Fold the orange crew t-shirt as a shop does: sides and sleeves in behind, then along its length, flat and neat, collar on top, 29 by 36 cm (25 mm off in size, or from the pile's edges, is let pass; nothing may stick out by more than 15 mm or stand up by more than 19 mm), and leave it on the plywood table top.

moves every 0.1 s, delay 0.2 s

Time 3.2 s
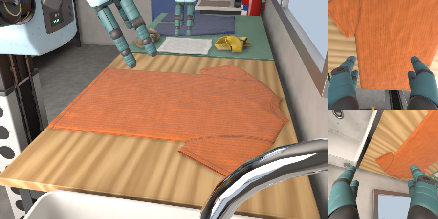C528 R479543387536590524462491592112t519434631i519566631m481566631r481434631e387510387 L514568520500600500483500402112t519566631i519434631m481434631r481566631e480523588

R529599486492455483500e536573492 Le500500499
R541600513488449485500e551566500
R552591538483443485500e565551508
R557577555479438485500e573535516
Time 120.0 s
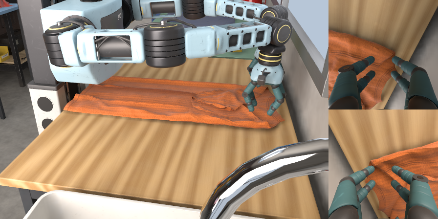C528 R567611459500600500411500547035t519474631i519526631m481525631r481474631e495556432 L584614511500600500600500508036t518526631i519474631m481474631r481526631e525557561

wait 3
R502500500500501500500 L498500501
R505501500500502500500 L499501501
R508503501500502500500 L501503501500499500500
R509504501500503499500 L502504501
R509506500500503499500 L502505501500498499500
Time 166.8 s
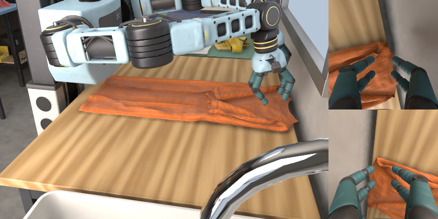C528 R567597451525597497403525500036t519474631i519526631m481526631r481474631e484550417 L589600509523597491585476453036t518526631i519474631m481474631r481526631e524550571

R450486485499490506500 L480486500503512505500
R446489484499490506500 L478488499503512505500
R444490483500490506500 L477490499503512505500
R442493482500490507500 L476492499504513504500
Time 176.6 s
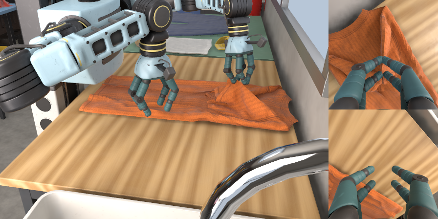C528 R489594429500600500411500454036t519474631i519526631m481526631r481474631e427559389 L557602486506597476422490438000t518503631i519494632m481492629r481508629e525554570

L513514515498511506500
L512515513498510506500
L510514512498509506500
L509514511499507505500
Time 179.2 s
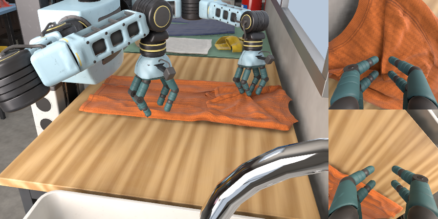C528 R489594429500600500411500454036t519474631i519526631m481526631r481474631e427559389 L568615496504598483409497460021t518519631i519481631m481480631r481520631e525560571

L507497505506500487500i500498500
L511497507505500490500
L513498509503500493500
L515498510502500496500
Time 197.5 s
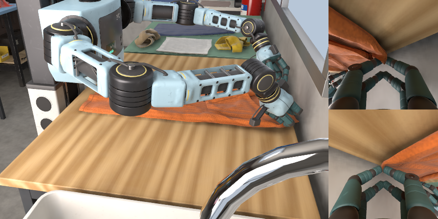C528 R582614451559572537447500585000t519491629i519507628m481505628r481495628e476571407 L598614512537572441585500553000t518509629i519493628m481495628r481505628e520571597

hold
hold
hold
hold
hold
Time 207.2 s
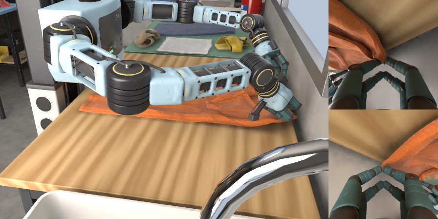C528 R581611451558571541444498583000t519491629i519507628m481505628r481495628e475571406 L597611513534571438587502550000t518509629i519493628m481495628r481505628e520571598

R494490499509490500500t500521488 L496490504492510504500
R494490498509489500500 L495489504491511504500
R494489498510489500500 L494488503491511504500
R493488499509488499500 L493488504491512503500
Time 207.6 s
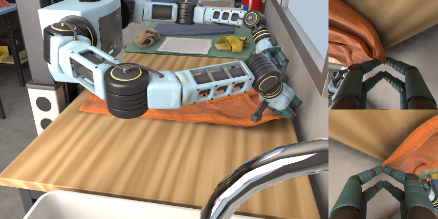C528 R579607451552566554435490576000t519491629i519507628m481505628r481495628e475573406 L595607514523567429591510540000t518509629i519493628m481495628r481505628e520573598

R492488499509487498500 L493488504491512501500
R490488499507487496500 L492489505492513499500
R489489500506487494500 L490489505493513497500
R488489500504487492500 L489489505494513494500
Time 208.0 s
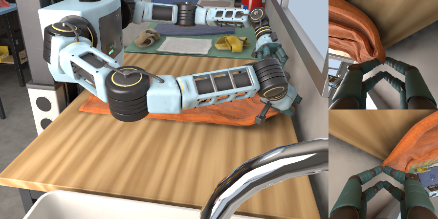C528 R577603451544559568425483564000t519492629i519507628m481505628r481495628e476575407 L593603515510559420595517525000t518509629i519493628m481495628r481505628e520575596

R487489500502487490500 L488488504494513492500
R486489501501488489500 L487490505494512490500
R485490502500488488500 L486490505495512489500
R484491502499489487500t500521488 L485491505495511488500
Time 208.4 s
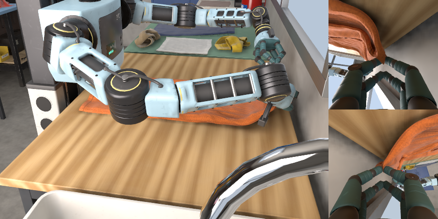C528 R573600451539553575416488552000t519492629i519507628m481505628r481495628e475576407 L590600516502553415599512510000t518509629i519493628m481495628r481505628e520576597

R484492502499490486500 L484492504495511487500
R484494502499491486500 L484493505496510486500
R484494502499491486500 L484494504496509486500
R484495502499492486500 L484495504496508487500
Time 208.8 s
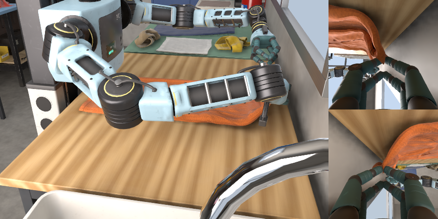C528 R568597452536548580409502541000t519492629i519508628m481505628r481495628e472578405 L585597518497548412600498496000t519509629i519493628m481495628r481505628e518578600

R485495502499493487500 L485496504496507488500
R485497502499493488500 L486497504496506489500
R486497502499494489500 L487497504496506489500
R487497502499494489500 L487497503496506490500
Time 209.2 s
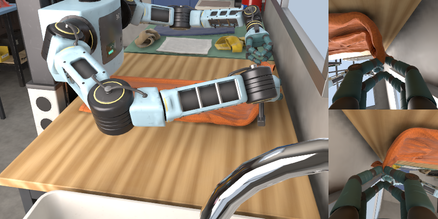C528 R563595453536543583407520531000t519492629i519508628m481505628r481495628e466580401 L580595520496543410597480486000t519509629i519493628m481495628r481505628e514580606

R488498502499495490500 L488497503497505490500
R489498502499495491500 L489498502497504491500
R490499502499496492500 L490499502498504493500
R493499501500497495500 L493499501498503496500
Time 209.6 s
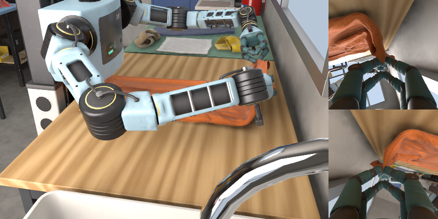C528 R559594453536539585408532524000t519492629i519508628m481505628r481495628e462582400 L576594521495539408593468481000t519509629i519493628m481495628r481505628e512582609

L496499501499502498500
hold
hold
hold
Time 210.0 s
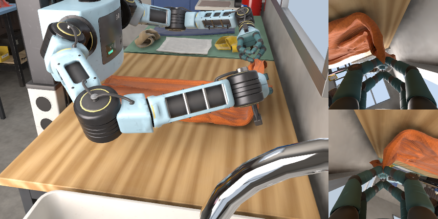C528 R557594454535538586410538521000t519492629i519508628m481505628r481495628e461582399 L574594521494538408590463479000t519509629i519493628m481495628r481505628e511582610

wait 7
B496500500
B486500500
B473500500
B461500500
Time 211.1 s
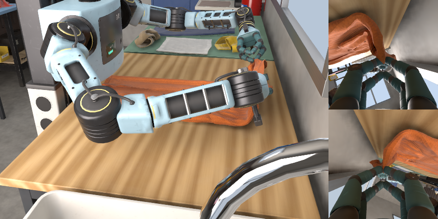C528 R556594454535538586409537521000t519492629i519508628m481505628r481495628e459582400 L573594521494538408590463479000t519509629i519493628m481495628r481505628e508582611

B451500500
B444500500
B439500501
B438500501
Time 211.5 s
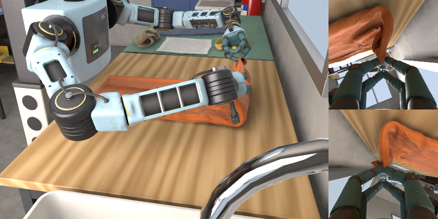C528 R537594458535538586410537521000t519492629i519508628m481505628r481495628e438582404 L554594526494538408590462479000t519509629i519493628m481495628r481505628e488582616

B440500500
B444500500
B451500500
B460500500
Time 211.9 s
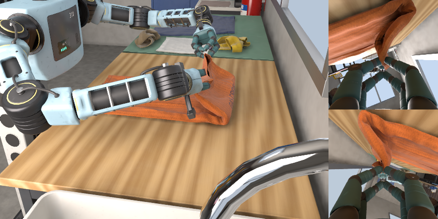C528 R511594465535538586410538521000t519492629i519508628m481505628r481495628e413582411 L528594532494538408590462479000t519509629i519493628m481495628r481505628e462582621

R501500500 B471500500
B483500500
hold
hold
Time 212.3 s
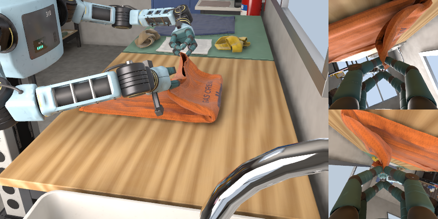C528 R495594468535538586410538521000t519492629i519508628m481505628r481495628e400582414 L512594536494538408590462479000t519509629i519493628m481495628r481505628e449583624

hold
hold
hold
hold
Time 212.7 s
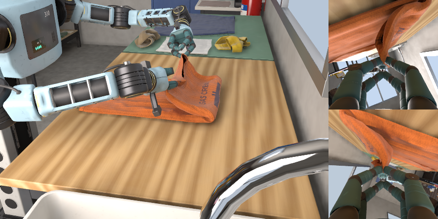C528 R496594468535538586409537521000t519492629i519508628m481505628r481495628e400582414 L513594535494538408590463479000t519509629i519493628m481495628r481505628e449582624

hold
hold
hold
hold
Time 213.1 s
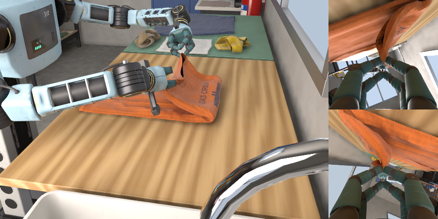C528 R495594468535538586410537521000t519492629i519508628m481505628r481495628e400582414 L512594536494538408590463479000t519509629i519493628m481495628r481505628e449582625

hold
hold
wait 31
B495500500
B482499500
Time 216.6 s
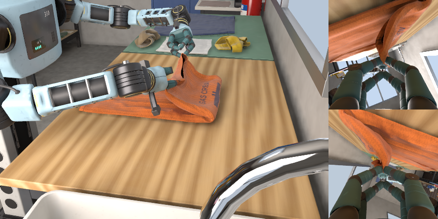C528 R495594468535538586410537521000t519492629i519508628m481505628r481495628e400582414 L512594536494538408590463479000t519509629i519493628m481495628r481505628e449582625

B467498500
B454498500
B447498500
B445498500
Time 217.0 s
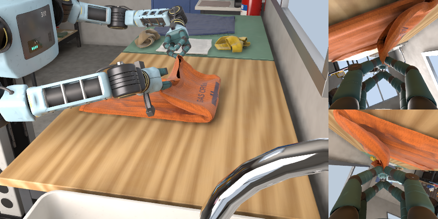C528 R489595469535538586409537521000t519492629i519508628m481505628r481495628e392582415 L506595537494538408591463479000t519509629i519493628m481495628r481505628e442582626

B449498500
B458498500
B471498501
B487499501
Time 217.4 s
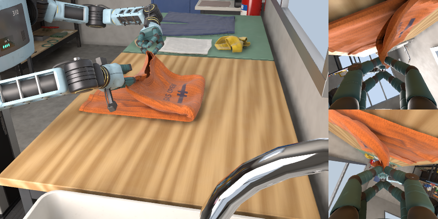C528 R462593475535538586410538521000t519492629i519508628m481505628r481495628e366582420 L479594542494538408590462479000t519509629i519493628m481495628r481505628e415582631

hold
hold
hold
hold
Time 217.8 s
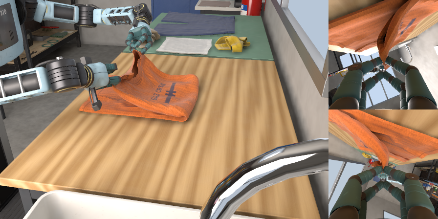C528 R457594475535538586410537521000t519492629i519508628m481505628r481495628e362582421 L474594543494538408590462479000t519509629i519493628m481495628r481505628e411583631

hold
hold
hold
hold
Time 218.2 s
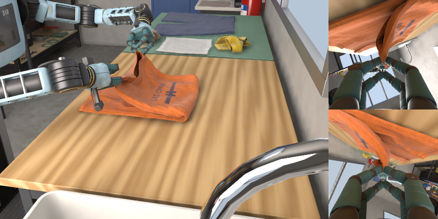C528 R457594475535538586410538520000t519492629i519508628m481505628r481495628e362582420 L474594543494538408590462479000t519509629i519493628m481495628r481505628e411582632

hold
hold
hold
hold
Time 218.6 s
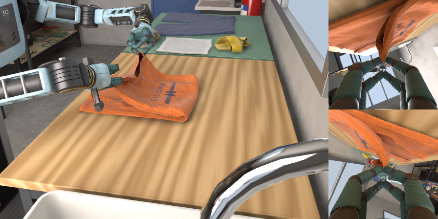C528 R458594475535538586410537520000t519492629i519508628m481505628r481495628e362582421 L474594543494538408590463479000t519509629i519493628m481495628r481505628e411582632

hold
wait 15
R496500501499500498500 L496500501500500498500
R493501502498500496500 L492500502500500496500
R489501503498500495500 L489501502500500495500
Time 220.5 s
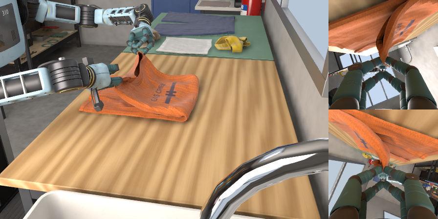C528 R457594475535538586410538520000t519492629i519508628m481505628r481495628e362582420 L474594543495538408590462479000t519509629i519493628m481495628r481505628e411582632

R487501503497500494500 L487501503500501494500
R487503503497500493500 L486502503500501493500
R486504504496500492500 L486503504500501492500
R486506504495500490500 L485505503501501490500
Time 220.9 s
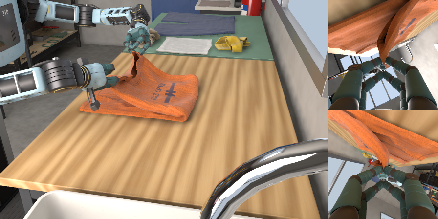C528 R454595476538538584412544519000t519492629i519507628m481505628r481495628e359583419 L471595544496538408588457479000t519509629i519493628m481495628r481505628e409583635

R485507504494500489500 L485507503501501489500
R485509504493499488500 L484509503502501487500
R485510504492499487500 L485511502502501485500
R486513503492498487500 L485513502502501484500
